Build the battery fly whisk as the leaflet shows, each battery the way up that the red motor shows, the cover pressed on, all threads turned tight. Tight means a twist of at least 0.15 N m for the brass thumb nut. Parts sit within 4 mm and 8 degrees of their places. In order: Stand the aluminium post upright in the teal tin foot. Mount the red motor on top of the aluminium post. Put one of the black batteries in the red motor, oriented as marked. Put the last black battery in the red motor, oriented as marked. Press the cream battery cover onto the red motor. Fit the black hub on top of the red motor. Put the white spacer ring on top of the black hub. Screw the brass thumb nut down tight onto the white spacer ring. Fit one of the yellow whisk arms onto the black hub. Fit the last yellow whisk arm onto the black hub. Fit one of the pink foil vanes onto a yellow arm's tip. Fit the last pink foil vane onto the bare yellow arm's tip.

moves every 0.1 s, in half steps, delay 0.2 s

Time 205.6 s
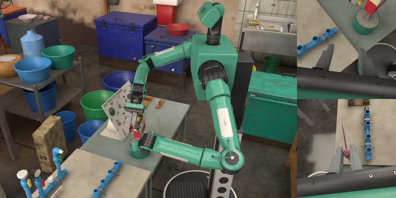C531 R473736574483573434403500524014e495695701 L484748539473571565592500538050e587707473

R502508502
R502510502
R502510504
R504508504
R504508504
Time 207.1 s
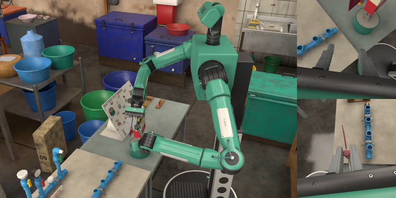C531 R473744575483573434403500524014e497699702 L484748540473571565592500538050e587707473

R502498502500500500514
hold
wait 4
R504488508
R506476516
R508460530
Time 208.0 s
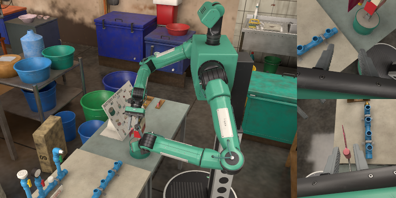C531 R473744575483573434403500524028e497699702 L484748540473571565592500538050e587707473

R512450544
R516450566e504468564
R520462586e514470580
R524478600500502498500e528478594
R526492608e540484600
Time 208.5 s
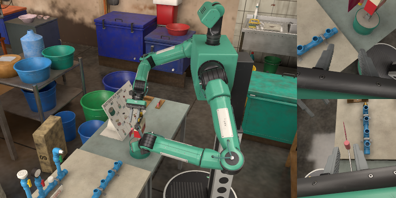C531 R475734584483573434403500524028e497694712 L484748539473571565592500538050e587707473

R526498612500502500500e550484602
R526500614e558480602
R528498612502502500500e562474598
R528498612e570470596
R528498614500502500500e578464592
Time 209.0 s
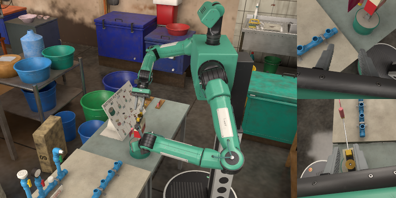C531 R482731612482573434403500526028e509688739 L484747540473571565592500538050e587707473

R528500614500502500506
R528500612502502500500
R526498612
R526498612500502498500
R526500614500504498500
